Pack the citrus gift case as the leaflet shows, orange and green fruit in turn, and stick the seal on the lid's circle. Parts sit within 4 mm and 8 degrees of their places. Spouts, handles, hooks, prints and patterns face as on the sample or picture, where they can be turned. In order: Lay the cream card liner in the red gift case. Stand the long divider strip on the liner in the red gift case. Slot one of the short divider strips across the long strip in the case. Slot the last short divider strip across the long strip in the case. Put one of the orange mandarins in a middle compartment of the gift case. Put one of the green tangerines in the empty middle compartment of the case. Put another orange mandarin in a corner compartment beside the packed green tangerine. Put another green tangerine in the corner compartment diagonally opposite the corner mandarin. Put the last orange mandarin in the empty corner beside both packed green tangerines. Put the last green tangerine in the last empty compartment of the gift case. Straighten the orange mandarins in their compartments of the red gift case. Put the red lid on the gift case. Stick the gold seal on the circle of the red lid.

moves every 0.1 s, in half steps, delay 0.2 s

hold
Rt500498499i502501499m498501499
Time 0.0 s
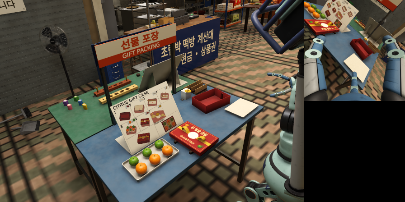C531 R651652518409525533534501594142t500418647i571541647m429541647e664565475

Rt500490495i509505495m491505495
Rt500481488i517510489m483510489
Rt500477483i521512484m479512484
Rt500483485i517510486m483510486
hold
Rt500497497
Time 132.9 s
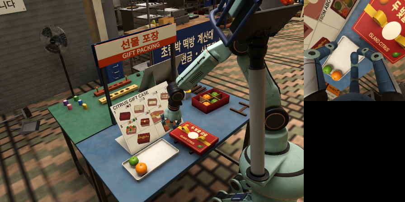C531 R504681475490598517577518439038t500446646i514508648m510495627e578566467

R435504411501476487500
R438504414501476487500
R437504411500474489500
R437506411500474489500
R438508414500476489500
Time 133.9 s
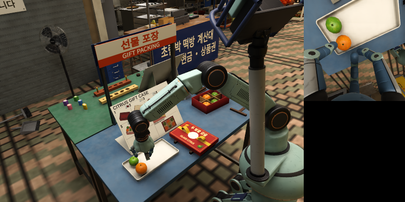C531 R473689432505598517597499477038t500446646i514508648m510495627e546592445

R500516500
R502506501500500500500
hold
hold
Rt500493500i495497498
hold
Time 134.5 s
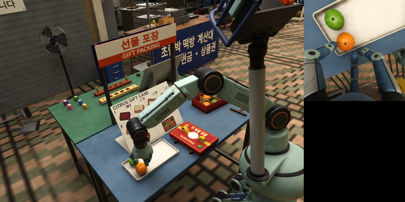C531 R472694431504598517598500478038t500445647i513508648m510495627e544594444

Rt500494500
Rt500495500
Rt500496500
Rt500496500
Rt500497500
Rt500497500
Rt500497500
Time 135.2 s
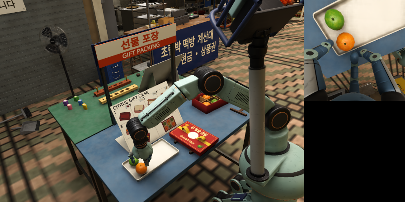C531 R472694431504598517598500478042t500434647i509505647m510495627e544594444

Rt500497500
Rt500497500
Rt500497500
R500502500t500497500
R502512501t500497500
R503522503t500497500
R503530503t500497500
R504536502t500497500
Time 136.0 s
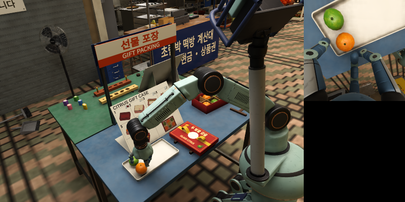C531 R473696431504598517598500478047t500427647i509505647m510495627e544595444

R500534500t500497500
R497528501
R493522501
R491512501
R494504500
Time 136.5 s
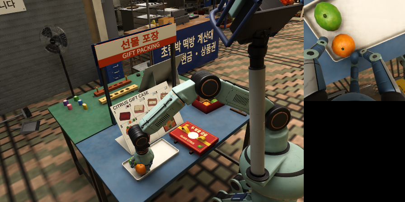C531 R472704432504598517598499478049t500423647i509505647m510495627e541599444

hold
hold
Rt500506501
Rt500512503
Rt500512503
Rt500512502
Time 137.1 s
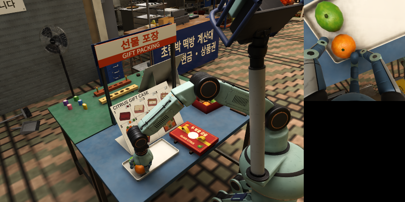C531 R472705432504598517598500478046t500428648i509505647m510495627e541600444

Rt500512502
Rt500513502i499497500
Rt500513501i499493499
Rt500513501m500499500
Rt500513501i497491497m500498500
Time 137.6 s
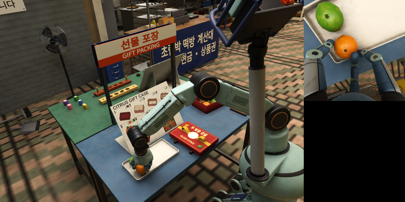C531 R472704432504598517598500478041t500438650i510509648m510495627e541600444

Rt500514500i496491496m500497500
hold
hold
R500484500i497492497m498500501
R500462500m496500502
R500434500m495500503
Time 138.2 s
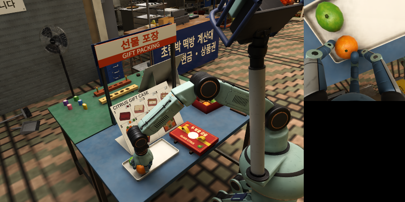C531 R472702432504598517598500478041t500440650i510510648m511495626e541599444

R504414506499504502500m494499504
R519420523500518504500m495498504
R535440540501534509500i498492497m496497503
R545466553502546512500
R548486557501550513500
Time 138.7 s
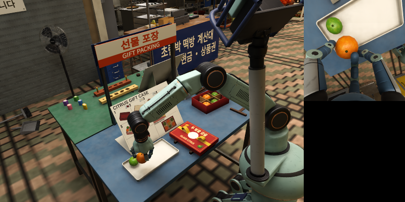C531 R476685436502599517594504465040t500441650i509510648m510495626e550587448

R549496559501552513500
R550498557499550513500
R550498557499550513500
R551498560498552514500
R551498560498552514500
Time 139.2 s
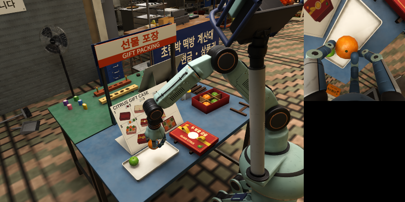C531 R489683452498599516566514426040t500441650i510510648m511495626e562575457

R551498560497550512500
R551498560497550512500
R550498557497550514500
R550498557497550514500
R549498559495550511500
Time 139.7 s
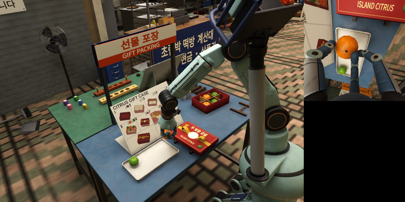C531 R503683469492598516521517404040t500441650i510510648m511495626e575567465

R549498559495552511500
R549498559495552513500
R552496558495550513500
R552496558495550511500
R549498559494550510500
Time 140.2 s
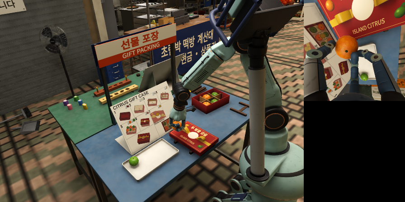C531 R517683485488598515471511405040t500441650i510510648m511495626e588562469

R549498559493550512500
R551498560494550510500
R551498560492550510500
R551498560492552510500
R551498560492552510500
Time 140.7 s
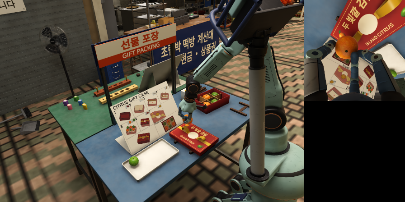C531 R532682503484598514426498433040t500441650i510510648m511495626e597560471

R553498561492552510500
R551498560492550508500
R551498560492550508500
R553498561491550507500
R554498559491550507500
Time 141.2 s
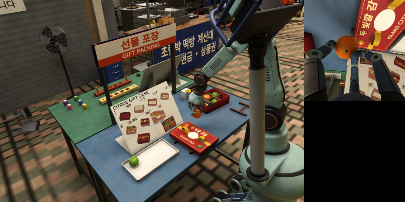C531 R544682518482597514405487472040t500441650i510510648m510495626e602559471

R553498561491552507500
R551498560491552507500
R551500560492550508500
R551500560491550507500
R553498561491552505500
